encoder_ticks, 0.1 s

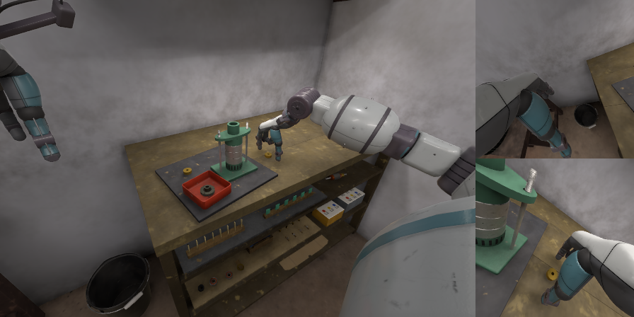R joints -7 71 52 105 68 -65 18, 581 -721 32, 0 0 -100, 96 -28 0, 60, tips 21 2 154, 21 111 155, 8 55 93. L joints 141 20 -80 103 70 -96 81, 721 -109 282, 0 0 -100, -100 0 0, 119, tips 22 14 152, 30 -130 154, 6 -130 154. Torso joints 278. Camera 234 -71 448, 52 -67 -53, -79 -61 0
1971,2860,2645,3243,2823,1304,2249,60,21,2,154,21,111,155,8,55,93,3657,2274,1134,3223,2849,951,2965,119,22,14,152,30,-130,154,6,-130,154,278

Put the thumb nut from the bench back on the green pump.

1970,2858,2639,3242,2820,1311,2250,52,21,6,153,21,100,155,8,54,93,3657,2274,1134,3223,2849,951,2965,119,22,14,152,30,-130,154,6,-130,154,278
